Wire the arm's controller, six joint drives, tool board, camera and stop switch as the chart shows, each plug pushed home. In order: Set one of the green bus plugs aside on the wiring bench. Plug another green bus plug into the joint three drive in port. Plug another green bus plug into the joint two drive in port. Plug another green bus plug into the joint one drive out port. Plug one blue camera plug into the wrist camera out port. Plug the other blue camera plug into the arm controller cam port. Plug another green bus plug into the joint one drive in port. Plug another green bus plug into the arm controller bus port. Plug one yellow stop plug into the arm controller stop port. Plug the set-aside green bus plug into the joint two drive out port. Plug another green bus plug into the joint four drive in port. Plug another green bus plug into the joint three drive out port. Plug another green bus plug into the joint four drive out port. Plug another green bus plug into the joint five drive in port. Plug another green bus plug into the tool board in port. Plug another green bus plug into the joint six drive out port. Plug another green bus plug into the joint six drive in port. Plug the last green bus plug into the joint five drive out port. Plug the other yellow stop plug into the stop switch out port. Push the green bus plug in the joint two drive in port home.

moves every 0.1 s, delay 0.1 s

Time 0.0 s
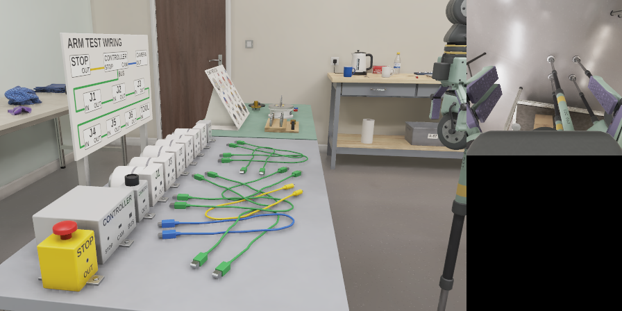C517 R621547471500600500496500600120e700527458

hold
B501501500
B503504499
B505508498
B508512497
B511516496
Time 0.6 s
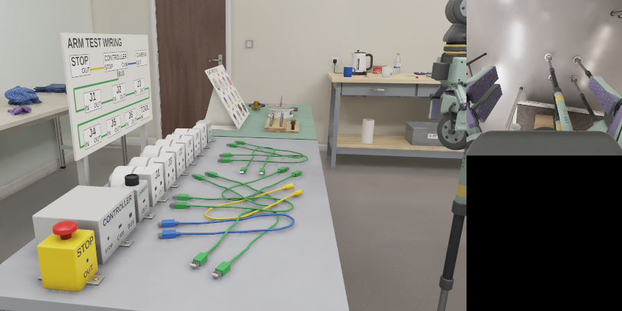C517 R619547469500600500497500600120e698527456

B514520495
B517524494
B519528493
B521531492
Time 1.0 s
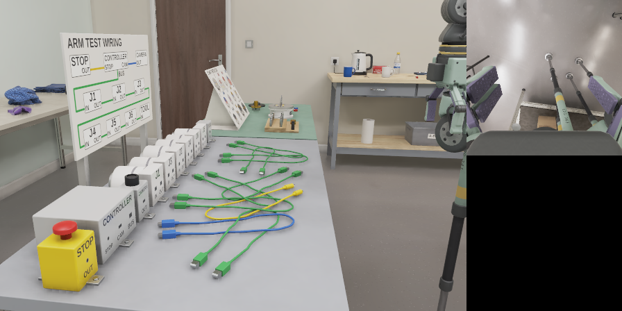C517 R614547463500600500498500600120e692527449

B523534491
B524536491
B527539491
B528541490
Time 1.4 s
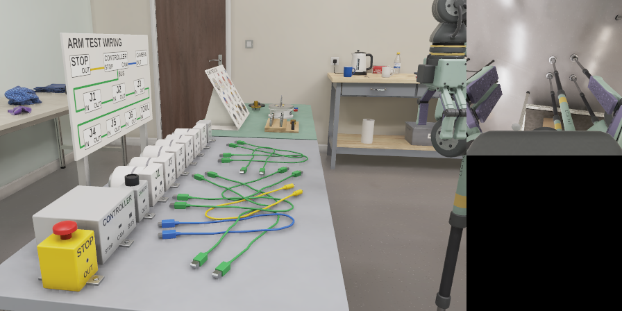C517 R602547450500600500501500600120e678527432

B530542489
B531544488
B532546489
B531546489
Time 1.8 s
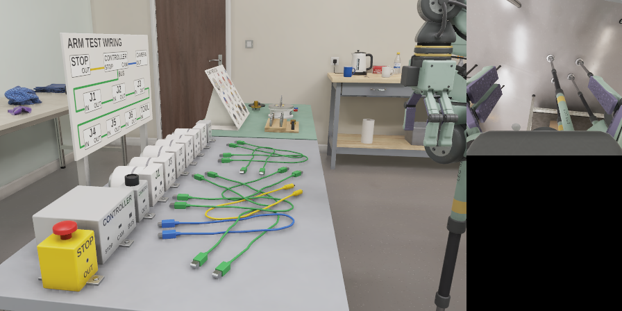C517 R589547438500600500503500600120e667527420

B532546489
B533547488
B533547488
B532546488
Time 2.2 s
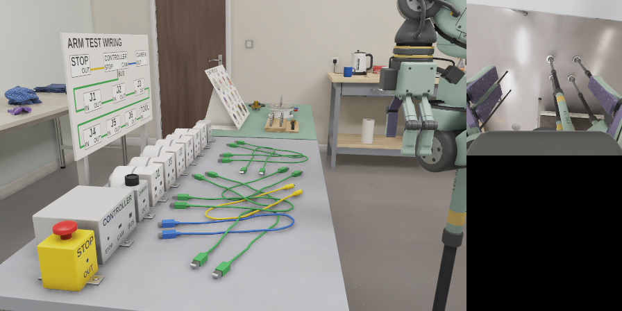C517 R573547423500600500506500600120e651527402

B530544489
B530543489
B528541490
B527540490
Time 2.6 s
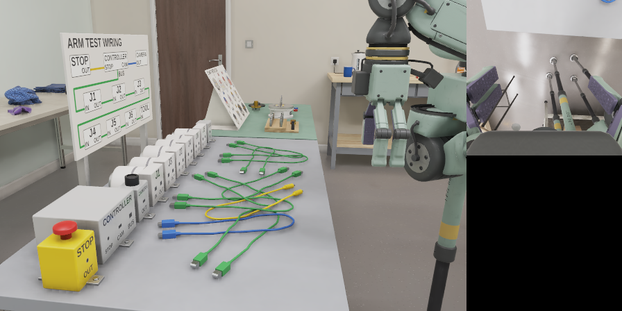C517 R557547409500600500510500600120e634527386

B526538490
B524534491
B522531492
B520529493
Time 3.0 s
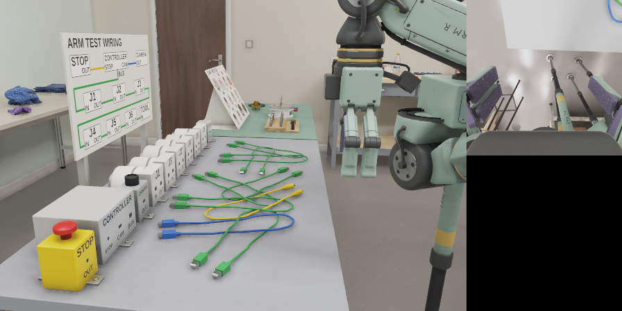C517 R544547397500600500513500599120e620527372

B517526494
B514521495
B512517496
B509513496
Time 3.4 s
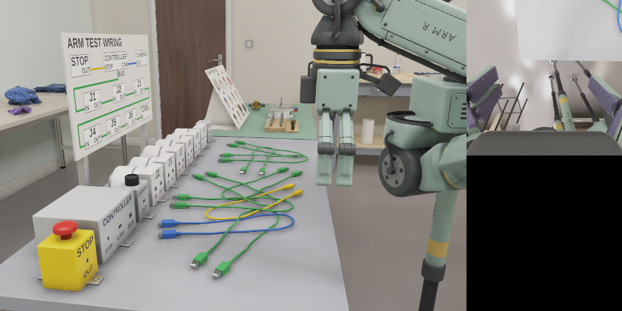C517 R534547390500600500514500599120e610527363

B507510497
hold
hold
hold
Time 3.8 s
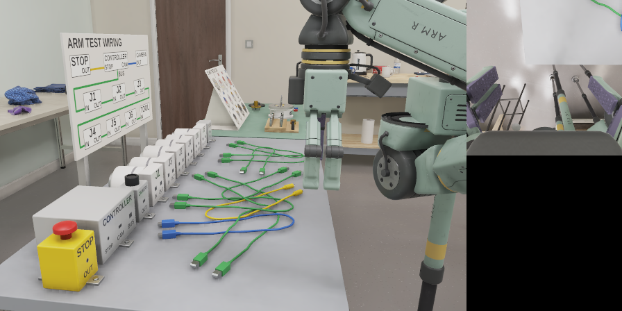C517 R530547387500600500515500599120e606527360

hold
hold
hold
R499500502501500500500
R494500508503499502500
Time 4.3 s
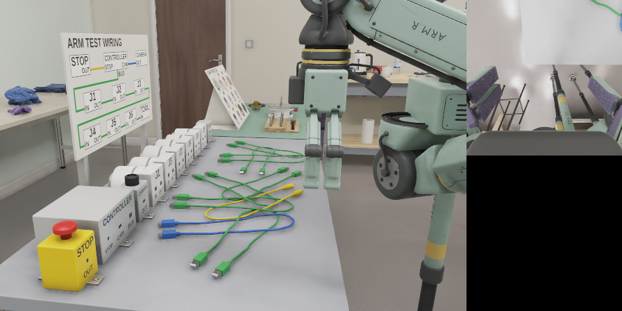C517 R530547387500600500515500599120e606527360

R488500516506498503500
R483499526510497505500e491500498
R477498537515495506500e488500498
R473495548519493506500e483502497
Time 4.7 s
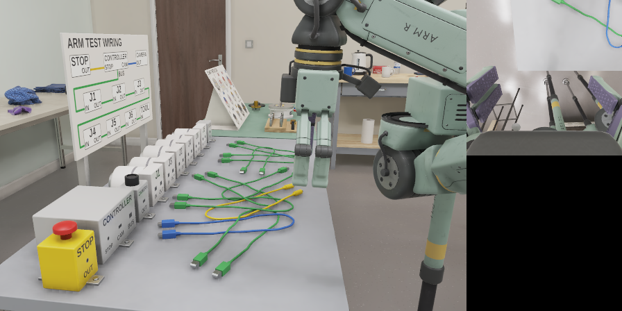C517 R526547393496600508513493599120e603527359

R471490556523492505500e479503496
R471482566528490504500e476504496
R471474575533488501500e474504496
R474465579537487497500e471505497
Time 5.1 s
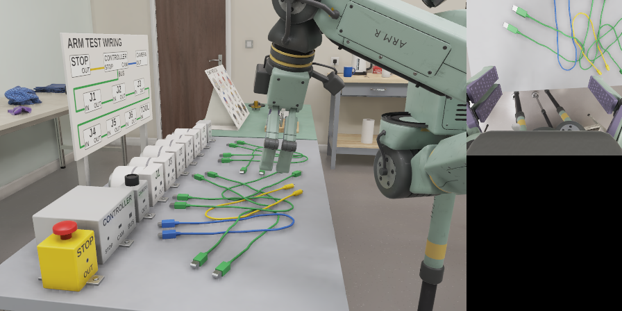C517 R514543416487592537503463593120e595528358

R477455581541486491500e469505498
R481446578543486485500
R483436575546486479500
R484430566546487473500
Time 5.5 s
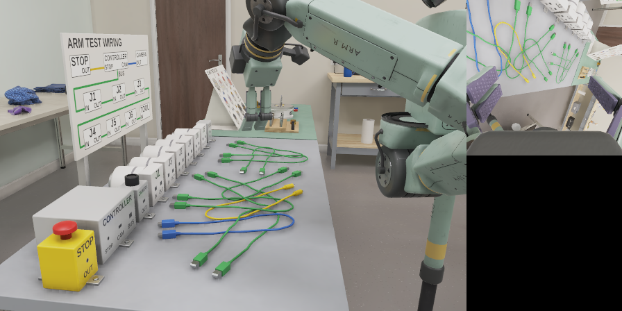C517 R505526448485563576480422560120e582528358

R483426556546488467500
R481425547545490461500
R477430535543493458500
R472436526541495455500
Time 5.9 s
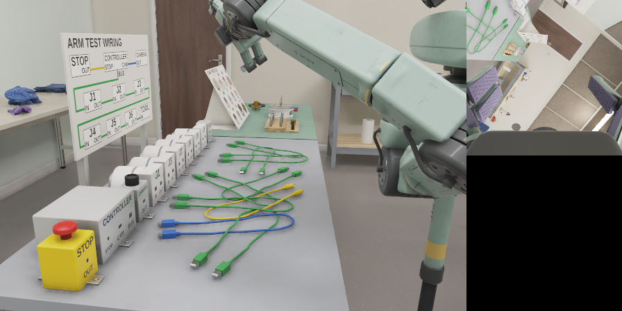C517 R498497473486513598437423502120e567530360

R467444519539497453500
R464456513535499454500
R462468509532500455500
R460478508530501455500
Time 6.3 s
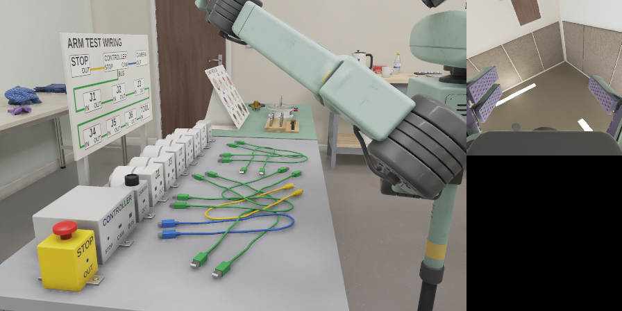C517 R486474482477473593405484472120e553531364

R463489507526501459500
R466497506522501463500
R470502506519501467500
R475505506515501473500
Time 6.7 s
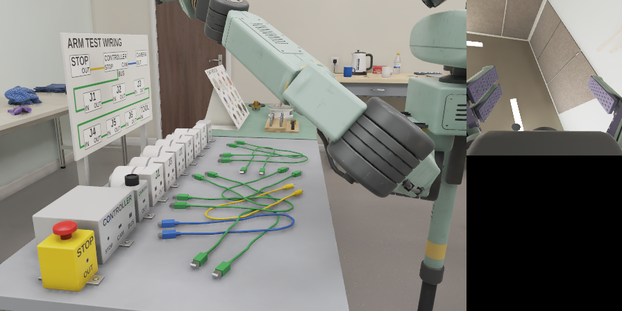C517 R470468485457460581416550480120e543533369

R481506505512501479500
R486506504509500484500
R491504503505500490500
R497502501502500495500
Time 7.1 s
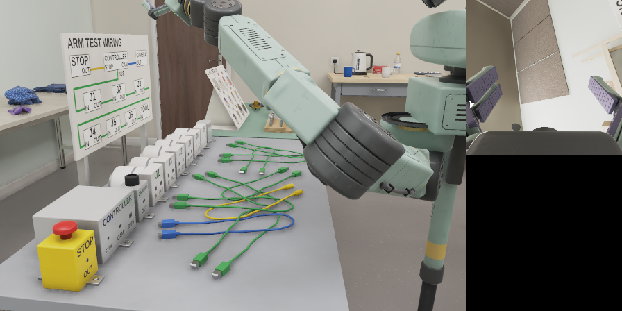C517 R462470487446461575436577493120e537535372

R499500500
hold
hold
hold
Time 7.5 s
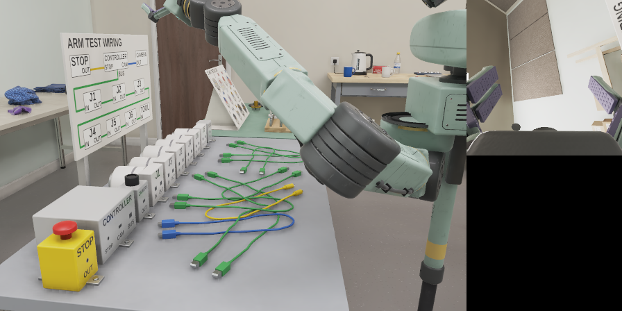C517 R461471487444463574440580495120e536535373

R500500501
R498503504502501496500e499498502
R496507509505502489500
R493512515508503481500
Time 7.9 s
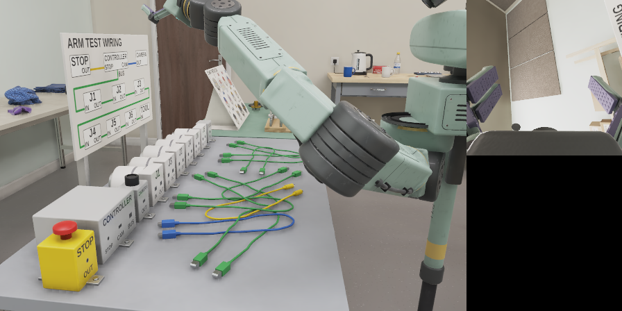C517 R460471488443463574443582497120e536534373

R491519521511505474500
R490526527513505467500e483498515
R492535533514505461500e482496519
R496544539515504456500e480494523
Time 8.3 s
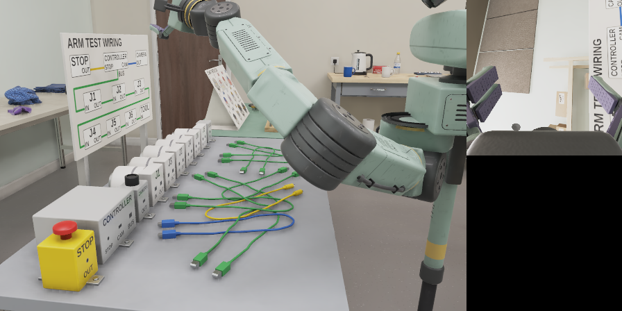C517 R456480498436476573479597514120e531534378

R501555543515502450500e478495527
R506565543513499445500e477495530
R510575535509494443500
R513581523503489444500
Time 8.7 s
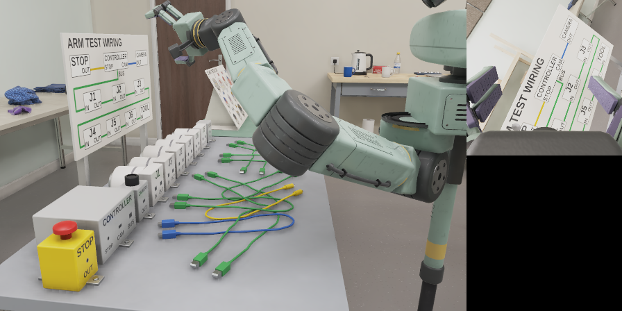C517 R457504515431510572548581534120e521533388

R520582512498485447500e483498528
R531580504493484449500e484500527
R542576498489483452500e485500529
R550565492485484456500e486499529
